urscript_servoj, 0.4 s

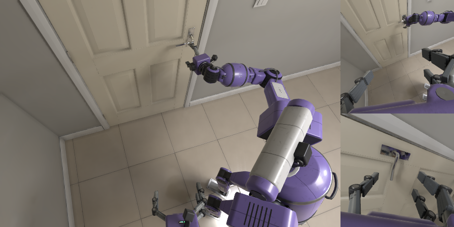R joints 30 70 -2 119 5 -84 -18, 619 -507 1044, 68 -63 -37, -31 21 -93, 101. L joints -8 78 73 135 -50 70 -17, 366 230 1236, 42 -72 -56, -86 -51 2, 128. Torso joints 438. Camera 388 316 1988, 16 -40 -90, -89 -45 5
servoj([0.5301, 1.2164, -0.0381, 2.0728, 0.0801, -1.4731, -0.3126]) # right
rq_move(55) # right
servoj([-0.1409, 1.3587, 1.2661, 2.3529, -0.8644, 1.2152, -0.2881]) # left
rq_move(0) # left
set_torso([0.438])

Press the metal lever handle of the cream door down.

servoj([0.6420, 1.1924, -0.0450, 2.0230, 0.1348, -1.5408, -0.3230]) # right
servoj([-0.1434, 1.3631, 1.2807, 2.3467, -0.8622, 1.2402, -0.2844]) # left
